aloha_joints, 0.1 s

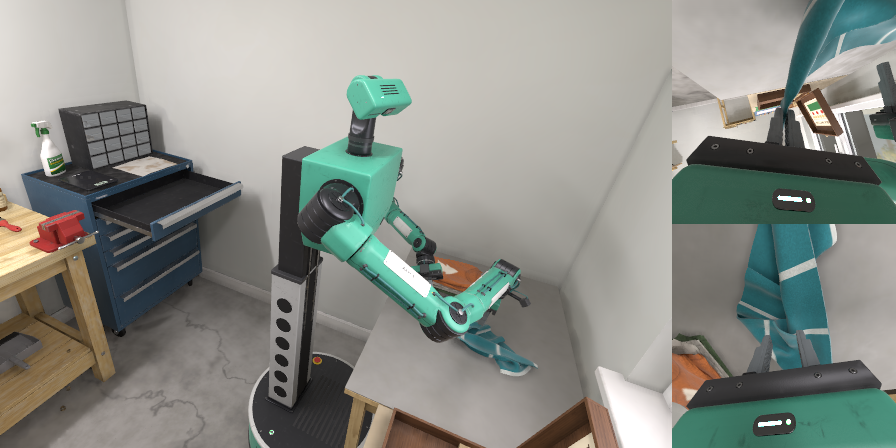R joints 58 -3 -78 70 59 -88 -105, 547 147 914, -5 6 -100, -10 -99 -6, 36. L joints -14 47 -30 131 58 -36 -62, 353 109 948, 35 -79 -50, 90 14 41, 5. Torso joints 782. Base. Camera 384 -972 1740, -32 82 -47, 91 41 10
[-0.245, 0.825, -0.515, 2.291, 1.018, -0.623, -1.076, 0.04, 1.006, -0.054, -1.362, 1.220, 1.029, -1.534, -1.834, 0.33, 0.782, 0.000, 0.000, 0.000]

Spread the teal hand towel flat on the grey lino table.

[-0.244, 0.826, -0.516, 2.291, 1.018, -0.623, -1.077, 0.00, 1.015, -0.073, -1.386, 1.192, 1.040, -1.528, -1.951, 0.33, 0.782, 0.000, 0.000, 0.000]
